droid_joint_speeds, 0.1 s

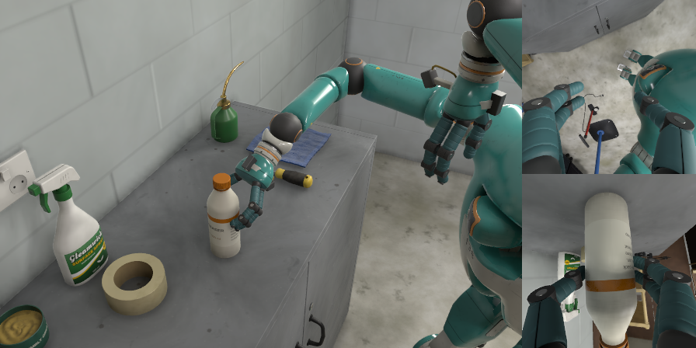R joints 63 84 -45 108 -108 32 111, 621 -267 100, 74 41 -54, -48 88 1, 58, tips 0 -37 145, 12 38 146, -12 39 146. L joints 144 46 -66 94 -47 107 -67, 307 3 353, 0 0 -100, -93 -36 0, 72, tips 0 46 146, 12 -44 147, -12 -44 147. Torso joints 445. Camera 787 497 796, -25 -76 -60, -95 31 -1

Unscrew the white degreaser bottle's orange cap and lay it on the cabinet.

[0.00, 0.00, 0.00, 0.00, 0.00, 0.00, 0.00, 0.66, 0.000, 0.000, 0.000, 0.000, 0.000, 0.000, 0.000, 0.000, 0.000, 0.00, 0.00, 0.00, 0.00, 0.00, 0.00, 0.00, 0.43, 0.000, 0.000, 0.000, 0.000, 0.000, 0.000, 0.000, 0.000, 0.000, 0.000]
